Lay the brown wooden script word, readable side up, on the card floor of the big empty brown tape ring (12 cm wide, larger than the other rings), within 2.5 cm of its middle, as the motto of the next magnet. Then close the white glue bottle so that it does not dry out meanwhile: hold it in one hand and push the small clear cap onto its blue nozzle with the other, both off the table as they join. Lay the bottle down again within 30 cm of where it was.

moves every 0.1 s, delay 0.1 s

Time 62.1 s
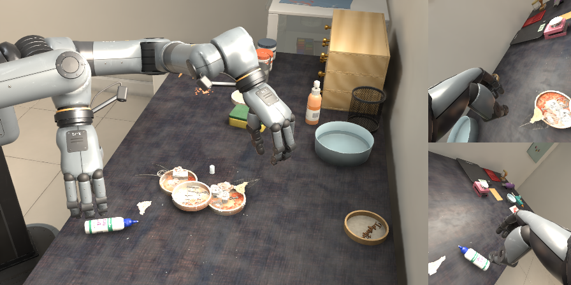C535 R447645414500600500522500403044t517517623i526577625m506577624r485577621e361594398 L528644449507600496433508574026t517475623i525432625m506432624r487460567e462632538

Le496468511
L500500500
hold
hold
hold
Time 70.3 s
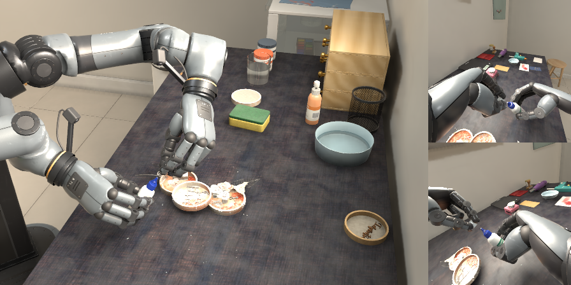C535 R466649418574558534541500409020t517528623i525564624m506563624r486561621e345610380 L479632422447581475458501591002t517464623i524446625m506447624r486457557e464623536

L496501499
L496501498500500501500
L496501498
L496502499
L497504499
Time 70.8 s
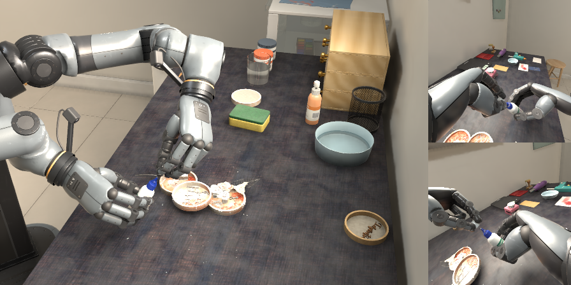C535 R466649418574558534541500409020t517528623i525564624m506563624r486561621e345610380 L477633422447581475458500591002t517464623i524446625m506447624r486457557e464623536

L497504499
L496504499
L496505499
L496506499
L496506499
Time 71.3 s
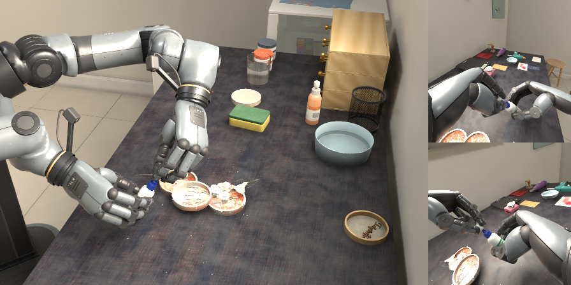C535 R466649418574558534541500409020t517528623i525564624m506563624r486561621e345610380 L475635421447581475458501591002t517464623i524446625m506447624r486457557e463624537

L496505499
L496505499
L496506499t502488496m500504498
R501498501500500499500 L495508499t503486495
R501497501 L495508499t503485494i499510496m500505497
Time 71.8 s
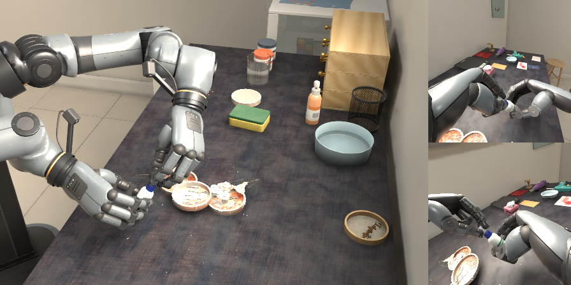C535 R466650418574558534541500409020t517527623i525564624m506563624r486561621e345610380 L474637420447581475458501591001t516464623i524446625m506447624r486457557e463625538

L497504500t503484494
L500499501
L502496501
L503495501
hold
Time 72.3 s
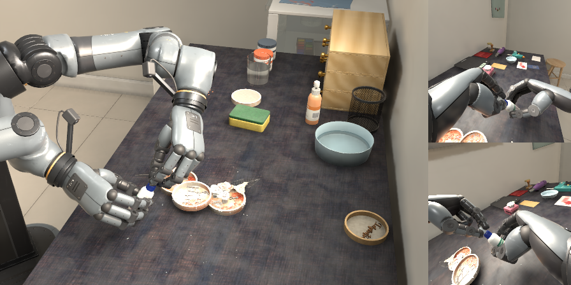C535 R466649418575557534541500409020t517527623i525564624m506563624r486562621e345610380 L474637421447581475458501591001t517464623i524446625m506447623r486457557e463625537

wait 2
Lt501492498i500505498m500503499
Lt500499500i500501500m500501500
Lt500501500i500499500m500499500
Lt500501500i500499500m500498500
Lt500502499i500498499m500497499
Lt500502500i500498500m500497500
Lt500506500i501491500m500492500r500501504
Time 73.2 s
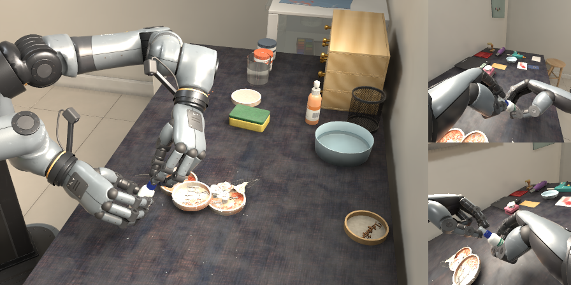C535 R466649418575557534541500409020t517527623i525564624m506563624r486561621e345610380 L474636421447581475458500591007t517467623i524443625m506444623r486457557e463625537

Li501492500m500493501r500501505
Lt500502501i500495500r500501505
Lr500501505
L501497501t500503500i500496500m500495501r500501504
L504493501r500501504
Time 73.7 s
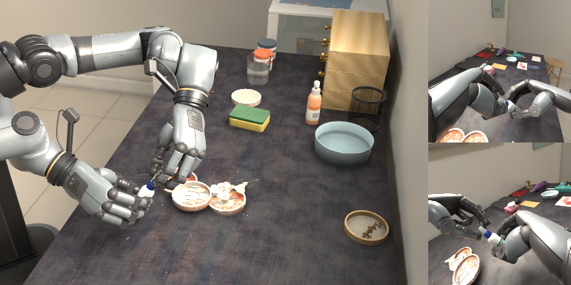C535 R466649418575557534541500409020t517527623i525564624m506563624r486561621e345610380 L474636421447581475458500591018t517471624i525435625m506437624r487459563e463625537

L508488502i500497500
L513482504m500498500
R499500500500500501500 L520480508
R498500501499501503500 L527483514e502491496
R497501501498501505500e503496502 L530488517e502493497
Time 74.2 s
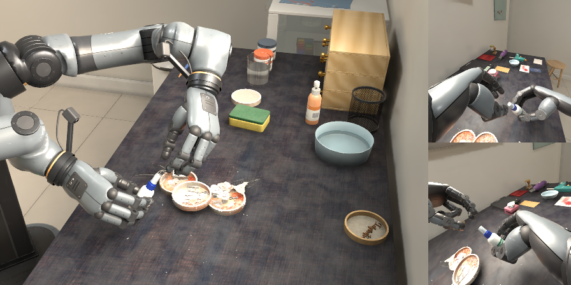C535 R466649418574558534541500409020t517527623i525564624m506563624r486561621e345610380 L482628424447581475458501591026t517474623i525432625m506432625r487459566e464623535

R496502502498501507500 L528493516501500500500
R494504501497503511500 L522496513
R493504502496504514500 L515497509
R491505503495503515500 L509498505
R490506503494504516500
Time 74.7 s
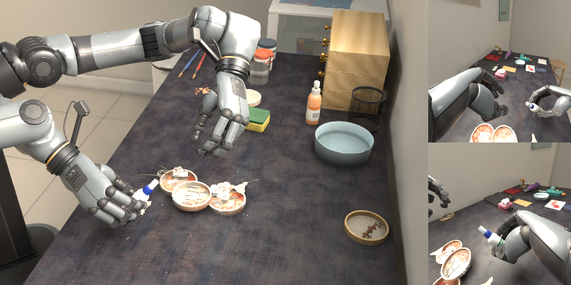C535 R462652419561575525536502407020t517527623i525564624m506563624r486561621e349604384 L494625431446581475458500591026t516474623i525432625m506432625r487459566e465621534

R490506503494504517500 L500500500
R491506504495504518500
R491506503495504518500
R491506503495504517500
R491506502495504517500
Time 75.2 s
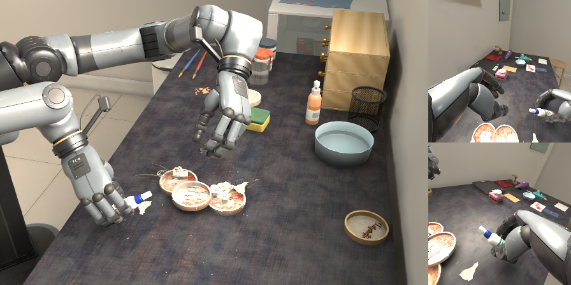C535 R456656420535593513527503404020t517527623i525564624m506563624r486561621e357599391 L495625431447581476458500591026t517474623i525432625m506432625r487459566e465621534

R491507502494504518500
R491507503494504517500
R491507503495504516500
R492510502496504513500
R495516501497503510500
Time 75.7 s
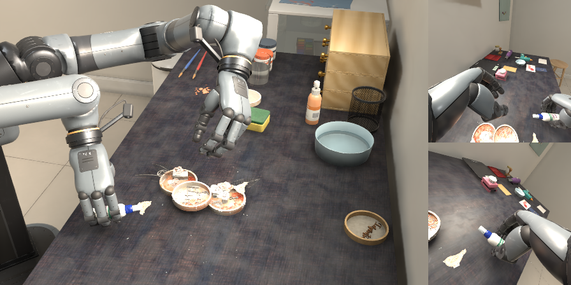C535 R450661421506600502519501402020t517527623i525564624m506563624r486561621e365598401 L495625431447581476458500591026t516474623i525432625m506432625r487459566e465621534

R497518501498501506500
R499516500
R500510500
R500504500
hold
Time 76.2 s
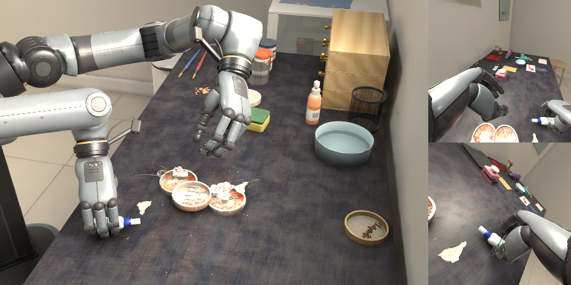C535 R449667421500600500518500402020t517527623i525564624m506563624r486561621e367601403 L495625431447581476458500591026t517474623i525432625m506432625r487459566e465621534

hold
Rt502520494i499490497m500493497r500497499
Rt501507498i500497499m500498499r500499500
Rt500499500i500501500m500501500r500501500
Rt500499500i500501500m500502500r500502500
Rt500499500i500502500m500502500r500502500
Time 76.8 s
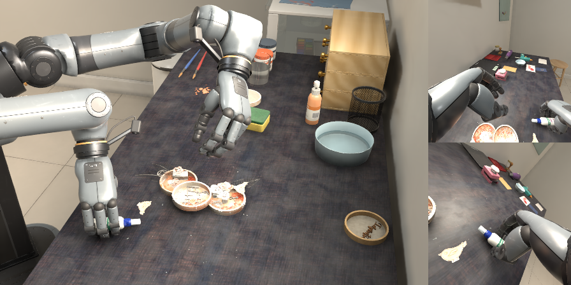C535 R449668421500600500518500402023t517525624i525565624m506564624r486563621e367601403 L495625431447581476458500591026t516474623i525432625m506432625r487459566e465621534

Rt500498500i500502500m500502500r500503500
Rt500495500i501506500m500507500r499507500
Rt500495500i501507500m500507500r499509500
Ri500505500m500506500r499508500
hold
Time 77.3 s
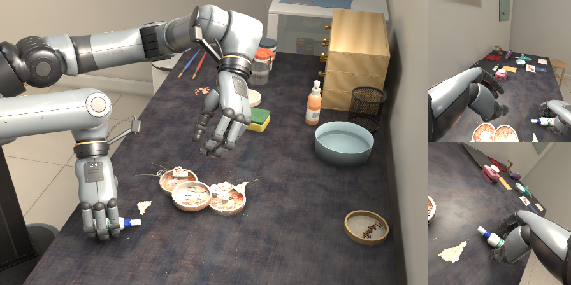C535 R449667421500600500518500402034t517521623i526572624m506571624r485571621e367601403 L495625431447581476458500591026t517474623i525432625m506432625r487459566e465621534

Rt500498500i500502500m500503500r500503500
R500495500t500496500i500504500m500504500r500504500
R500488500
R499479500
R498472501
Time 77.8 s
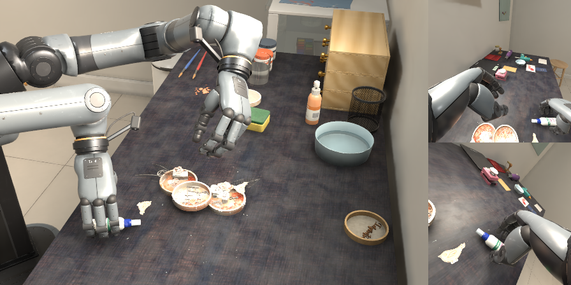C535 R449664421500600500518500402043t517517623i526576624m506576624r485577621e367600403 L495625431447581476458500591026t517474623i525432625m506432625r487459566e465621534

R495465503
R491461506
R490464507e493477502
R491470506e493477504
R493479505e494482504
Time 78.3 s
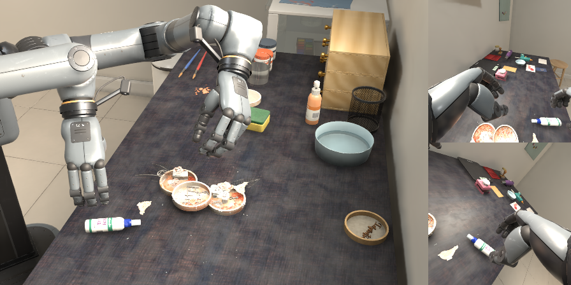C535 R446645423501600500518500402044t517516623i526577624m506577624r485577621e364590403 L494625431447581476458500591026t516474623i525432625m506432625r487459566e465621534

R495486503e496487503
R497493501
hold
R500500500
hold
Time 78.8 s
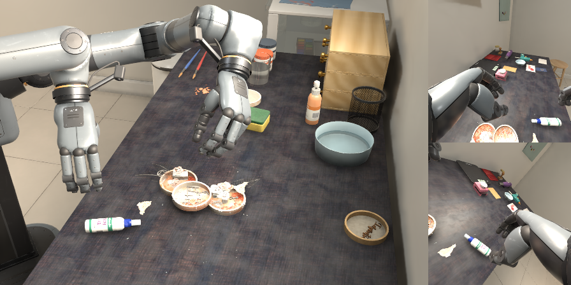C535 R444640424500600500518500402044t517516623i526577624m506577624r485577621e362584404 L495625431447581476458500591026t516474623i525432625m506432625r487459566e465621534

hold
hold
hold
hold
hold
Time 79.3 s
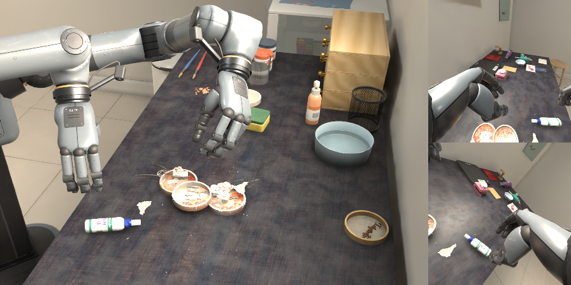C535 R444640424500600500518500402044t517516623i526577624m506577624r485577621e362584405 L495625431447581476458500591026t517474623i525432625m506432625r487459566e465621534

hold
hold
hold
hold
hold
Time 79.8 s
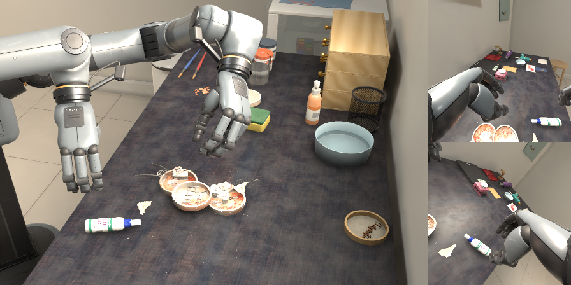C535 R444640424500600500518500402044t517516623i526577624m506577624r485577621e362584405 L495625431447581476458500591026t517474623i525432625m506432625r487459566e465621534

done
